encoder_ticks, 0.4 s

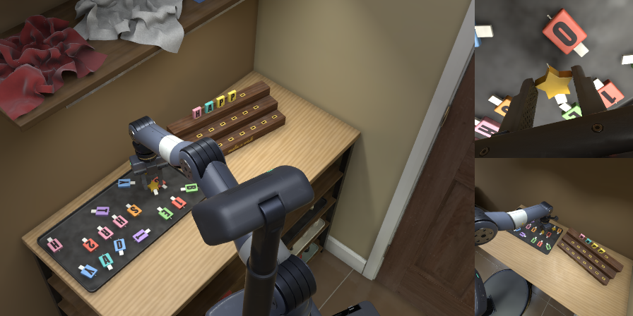R joints -13 74 36 1 77 -164, 666 140 55, -12 -2 -99, -6 -100 3, 40. Torso joints 536. Base. Camera -463 421 1461, 59 -31 -74, -42 -91 4
1902,2891,2455,2054,2926,181,40,536,0,0,2048

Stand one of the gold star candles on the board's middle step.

1928,2739,2704,1954,2623,200,36,536,0,0,2048
